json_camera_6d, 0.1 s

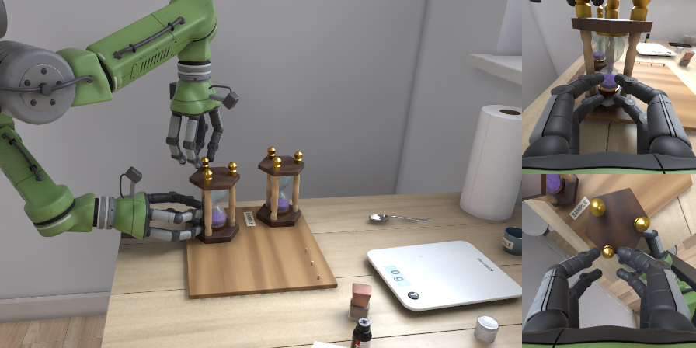R -123 -34 920, -3 91 41, -48 35 -81, 23, tips 18 -19 147, 18 20 147, -18 19 146, -18 -19 146. L -126 83 926, 94 7 32, 27 40 -88, 13, tips 18 15 146, 18 -15 146, -18 -15 147, -18 15 147. Base. Camera 506, 4 -91 -41
{"right": {"position": [-0.123, -0.034, 0.920], "rotation": [0.879, 0.222, -0.423, -0.476, 0.345, -0.809], "gripper": 0.023, "thumb": [0.018, -0.019, 0.147], "index": [0.018, 0.020, 0.147], "middle": [-0.018, 0.019, 0.146], "ring": [-0.018, -0.019, 0.146]}, "left": {"position": [-0.126, 0.083, 0.926], "rotation": [0.193, -0.915, -0.353, 0.268, 0.396, -0.879], "gripper": 0.013, "thumb": [0.018, 0.015, 0.146], "index": [0.018, -0.015, 0.146], "middle": [-0.018, -0.015, 0.147], "ring": [-0.018, 0.015, 0.147]}, "base": [0.000, 0.000, 0.000]}

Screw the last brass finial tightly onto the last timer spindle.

{"right": {"position": [-0.124, -0.031, 0.913], "rotation": [0.999, 0.035, 0.007, -0.008, 0.410, -0.912], "gripper": 0.023, "thumb": [0.018, -0.019, 0.146], "index": [0.018, 0.020, 0.147], "middle": [-0.018, 0.019, 0.146], "ring": [-0.018, -0.018, 0.146]}, "left": {"position": [-0.129, 0.090, 0.933], "rotation": [0.211, -0.914, -0.347, 0.271, 0.396, -0.877], "gripper": 0.014, "thumb": [0.018, 0.015, 0.146], "index": [0.018, -0.015, 0.147], "middle": [-0.018, -0.018, 0.148], "ring": [-0.018, 0.016, 0.147]}, "base": [0.000, 0.000, 0.000]}
